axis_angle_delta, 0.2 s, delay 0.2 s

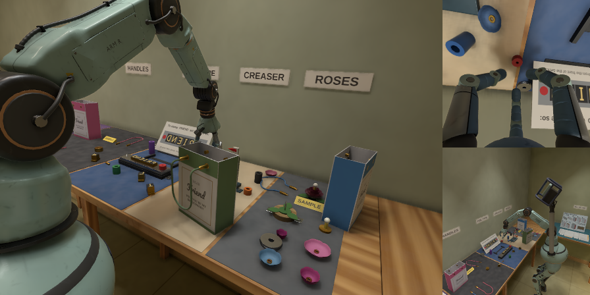R 636 95 88, 25 3 -97, 36 92 12, 39, tips 0 -28 146, 24 14 146, -23 13 146. Base. Camera -151 -429 396, 82 49 -31, 53 -85 5

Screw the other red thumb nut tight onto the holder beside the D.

position: 1.0 0.3 -4.1; rotation: -0.16 0.99 0.00 12.3; gripper: 3.6; thumb: 0.0 0.0 0.1; index: -0.1 0.0 0.1; middle: 0.0 0.0 0.1
base: 0.0 0.0 0.0
